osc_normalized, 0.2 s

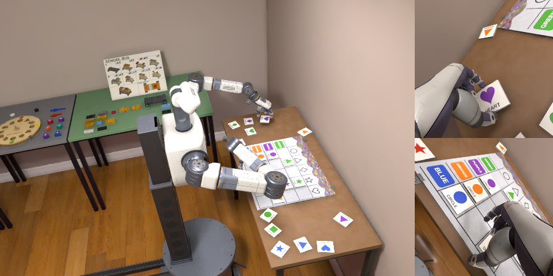R 348 42 56, -9 -4 -100, 91 40 -10, 51, tips 16 2 125, 15 92 126, 6 43 74, -10 40 66, -21 39 59. L 565 455 46, 0 0 -100, -93 38 0, 35, tips 15 -12 125, 15 -79 126, 6 -44 70, -10 -40 63, -21 -40 57. Base. Camera 47 -1416 1474, 6 78 -63, 98 -16 -11

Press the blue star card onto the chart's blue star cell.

[0.016, -0.220, 0.002, 0.004, -0.016, 0.195, -0.06, 0.000, 0.000, 0.000, 0.000, 0.000, 0.000, 0.000, 0.000, 0.000, 0.000, 0.000, 0.000, 0.000, 0.000, 0.000, -0.025, -0.294, 0.020, 0.003, 0.001, 0.039, 0.35, 0.000, 0.000, 0.000, 0.000, 0.000, 0.000, 0.000, 0.000, 0.000, 0.000, 0.000, 0.000, 0.000, 0.000, 0.000, 0.000, 0.000, 0.000]
